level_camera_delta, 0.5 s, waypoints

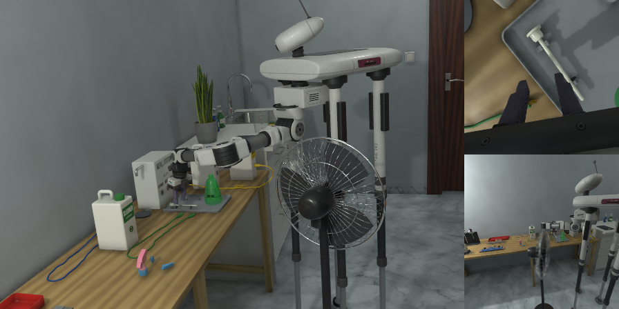R -315 726 2062, -14 98 12, 66 0 75, 36. Base. Camera 786, -2 25 97, 100 9 0

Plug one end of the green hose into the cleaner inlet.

R490491459514566509500 B500500500
